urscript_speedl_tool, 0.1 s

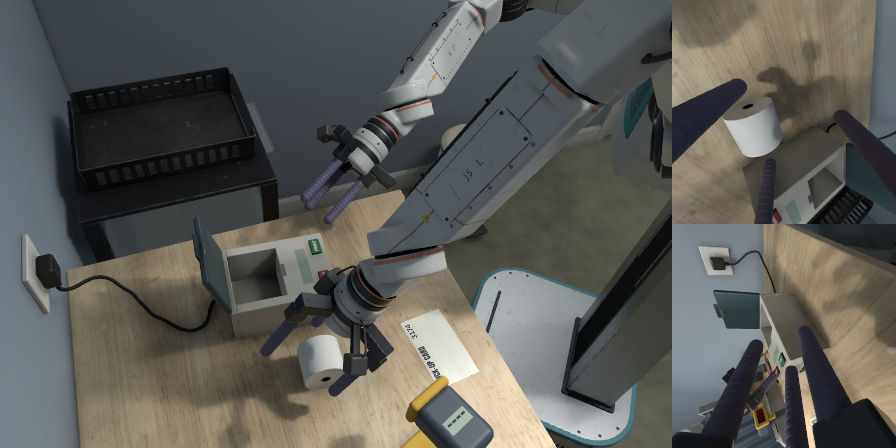R -2 708 642, -64 42 -65, -29 64 71, 49. L -7 738 380, -48 87 -12, -84 -50 -21, 116. Camera 1694, 4 76 65, 100 -5 0

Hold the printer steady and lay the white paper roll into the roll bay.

speedl(in_tool([0.000, 0.000, 0.000, 0.00, 0.00, 0.00]), a=5) # right
rq_move(148) # right
speedl(in_tool([-0.005, -0.013, 0.022, 0.00, 0.00, 0.00]), a=5) # left
rq_move(1) # left
